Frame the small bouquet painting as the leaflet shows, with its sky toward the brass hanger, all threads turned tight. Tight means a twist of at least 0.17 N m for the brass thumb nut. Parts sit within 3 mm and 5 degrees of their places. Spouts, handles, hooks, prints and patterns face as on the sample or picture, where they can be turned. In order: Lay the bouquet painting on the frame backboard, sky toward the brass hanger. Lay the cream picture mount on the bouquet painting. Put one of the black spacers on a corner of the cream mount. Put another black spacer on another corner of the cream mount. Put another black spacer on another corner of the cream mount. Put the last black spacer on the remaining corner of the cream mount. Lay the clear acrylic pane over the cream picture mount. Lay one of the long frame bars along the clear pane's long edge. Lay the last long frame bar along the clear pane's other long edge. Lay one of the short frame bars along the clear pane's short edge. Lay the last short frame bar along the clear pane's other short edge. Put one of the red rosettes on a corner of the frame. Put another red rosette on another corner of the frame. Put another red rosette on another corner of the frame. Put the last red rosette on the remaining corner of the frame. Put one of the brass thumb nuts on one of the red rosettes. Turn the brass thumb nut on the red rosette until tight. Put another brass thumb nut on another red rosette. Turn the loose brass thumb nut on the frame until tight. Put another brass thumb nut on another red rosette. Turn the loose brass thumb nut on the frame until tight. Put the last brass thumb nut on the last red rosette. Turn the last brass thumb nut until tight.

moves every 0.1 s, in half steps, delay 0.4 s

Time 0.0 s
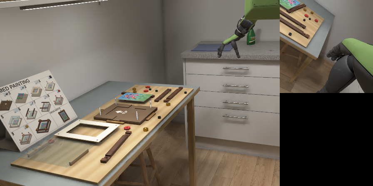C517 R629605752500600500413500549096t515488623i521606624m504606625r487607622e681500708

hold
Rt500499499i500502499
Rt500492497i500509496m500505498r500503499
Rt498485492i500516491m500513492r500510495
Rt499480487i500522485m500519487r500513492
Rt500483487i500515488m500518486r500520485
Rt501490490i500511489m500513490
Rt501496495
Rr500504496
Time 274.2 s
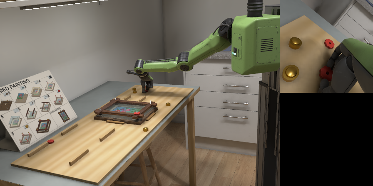C517 R498656760500600500538500592017t516522607i518564608m506543572r490540563e556598706

R486484432500468492500
R490488428500466492500
R494490424500466492500m500501498r500501498
R496490422498466494500
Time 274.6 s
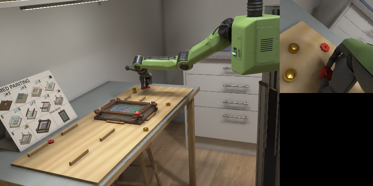C517 R496648755502600500536499593017t517522607i518565608m506543568r490541561e558599707

R496490422498464494500
R498490422498464496500
R498490422498466498500
R500490424496466498500
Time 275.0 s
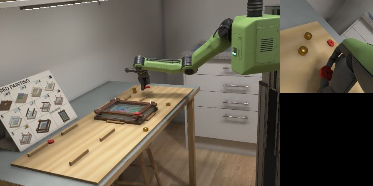C517 R495645739507600502511497599017t517522607i518565608m506544566r490542557e563606705

R502490422496464498500
R504490422496464500500
R506490422496466500500
R506490422496466500500
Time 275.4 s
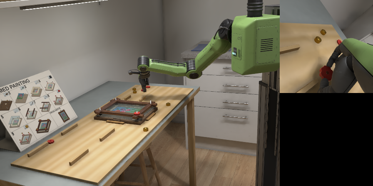C517 R495643723509600503484498599018t517522607i518565608m506544565r490542557e568611703

R508490424496464502500
R510488424496464502500
R512488424496464502500
R512490424496466504500
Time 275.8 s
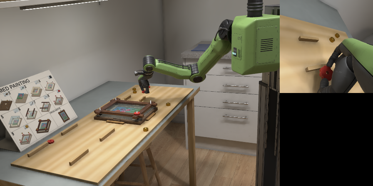C517 R497641706508600503459500591018t517522607i518565608m506544565r490542557e572616699

R512490422494466504500
R514490424496466504500
R516490428496466504500
R516498440496472504500
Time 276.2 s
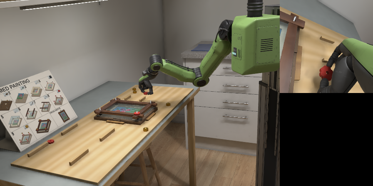C517 R499638690506600503436501577018t517522607i518565608m506544565r490542557e575621694

R511512458498478504500
R505516476498486504500
R502510490
R500502496
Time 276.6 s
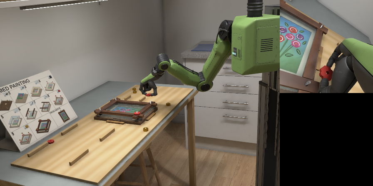C517 R502636675502600501419501558018t517522607i518565608m506544565r490542557e579626688

hold
hold
R498508500500498500500
R496514500500496500500
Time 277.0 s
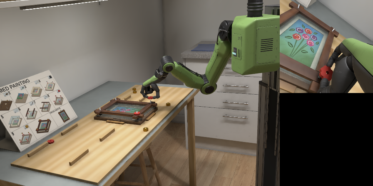C517 R503638671500600500414500551018t517522607i518565608m506544565r490542557e582628686

R498516500
R500514500500498500500
R500510500
hold
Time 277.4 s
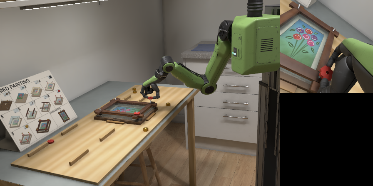C517 R503639671500600500414500550018t517522607i518565608m506544565r490542557e583628686

hold
hold
R500512498500498500500
R500522498502494500500
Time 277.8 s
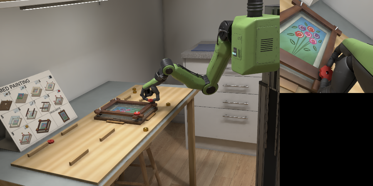C517 R503642671500600500413500549018t517522607i518565608m506544565r490542557e584628686

R500518500504492498500
R500506500506490496500
R500500500508488496500
R500500500508486496500
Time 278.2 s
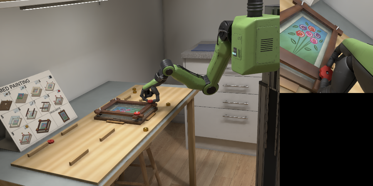C517 R503644670500600500412500547018t517522607i518565608m506544565r490542557e585629686

R500500500508486496500
R500500498508486496500
R500502498506488498500
R500502500506490498500
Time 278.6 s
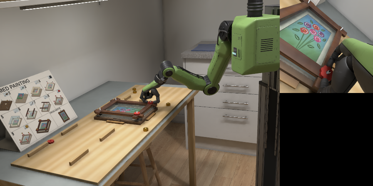C517 R503645671502600506408500539018t517522607i518565608m506544565r490542557e585629686

hold
hold
Rt499501499
Rt499500500i500498500
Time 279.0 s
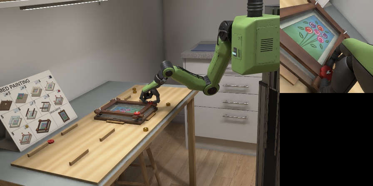C517 R503645671503599511405500531018t517522607i518565608m506544565r490542557e585629686

Rt500499500i500501500
Rt500498500i500502500
Rt500497500i500504500
Rt499496500i499505500
Rt499494502i498512500m500499504r500499504
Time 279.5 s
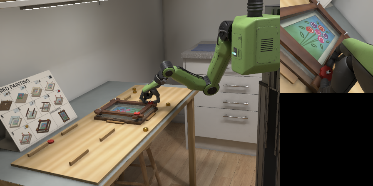C517 R503645671503599511405500530018t517521607i518564608m506544565r490542557e585629686

Rt499497500i498513500m500500506r500498506
Rt499500500i498511500m500499507r500498506
Rt499501499i499503500m500500505r500499505
Rt500500501i500499500m500500504r500500504
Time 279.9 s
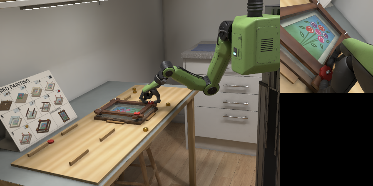C517 R503645671504599511405500530024t516518607i517568607m506544565r490542557e585629686

Rt501503500i501494500m500500501r500500501
R500496500t501504499i501493499m500500497r500500497
R500480498500502500500r500500497
R494460500500506500500t501499500i500502501m500500501r500500502
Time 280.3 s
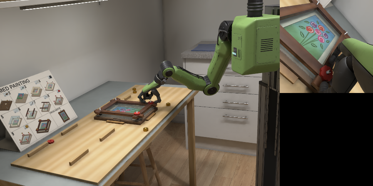C517 R503645671504599511405500530030t515517607i516579607m506543573r490540564e585629686

R472450501500506500500t500498500
R448450503500506502500
R430454504498504502500
R422454506498504502500m500500501
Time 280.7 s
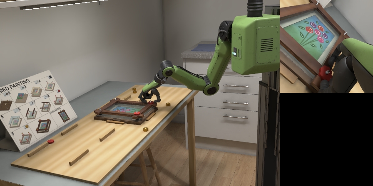C517 R503642671504599511405500531023t516520606i517572606m506544571r490540563e582628685

R422452506
R424450504498502502500
R430448502496500502500
R436448500
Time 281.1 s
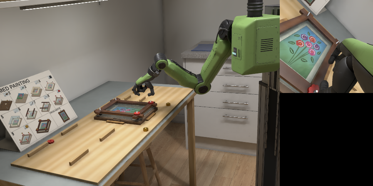C517 R491632671503599510406499535027t516518606i517576608m506544574r490540566e567623681

R450454501498500502500
R466466501498500502500
R482482502
hold
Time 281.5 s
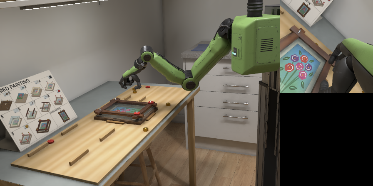C517 R475621672503600508407500536027t516518606i517576608m506543574r490540566e552614676

hold
hold
hold
hold
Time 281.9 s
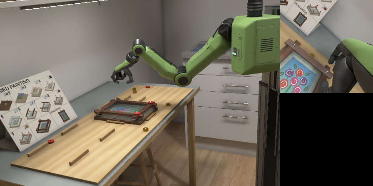C517 R468615672502600507407500536027t516518606i517576608m506543574r490540566e547610675

B507500506
B520500518
B535501531
R490506494 B547502541
R492504493 B555502548
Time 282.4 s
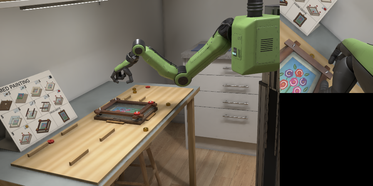C517 R468614672502600507407499535027t516518606i517576608m506543574r490540566e546611674

B560503551
B560503552
B557503550
B551502543
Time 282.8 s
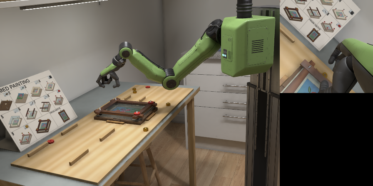C517 R444615647501600507403499524027t516518606i517576608m506543574r490540566e522611659

B541502534
B528501524
B513501512
R506496506
